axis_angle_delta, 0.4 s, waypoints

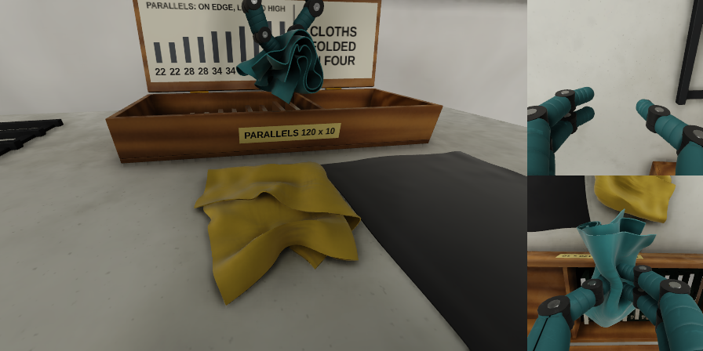R 516 -96 162, 0 3 -100, -6 100 3, 1, tips 0 -10 146, 12 9 147, -12 8 147. L 404 404 145, 1 0 -100, 100 1 1, 44, tips 0 31 146, 12 -30 147, -12 -30 146. Base. Head -10 30. Camera 193 -16 153, 85 -15 -50, -18 -98 0

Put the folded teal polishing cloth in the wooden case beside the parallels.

right position: 8.2 -14.0 -0.5; rotation: 0.09 -0.06 -0.99 2.6; gripper: 0.0; thumb: 0.0 1.1 -0.5; index: 0.0 -0.8 -0.3; middle: 0.0 -0.9 -0.3
left position: 0.0 0.0 0.0; gripper: 4.4; thumb: 0.0 0.0 0.0; index: 0.0 0.0 0.0; middle: 0.0 0.0 0.0
base: 0.0 0.0 0.0
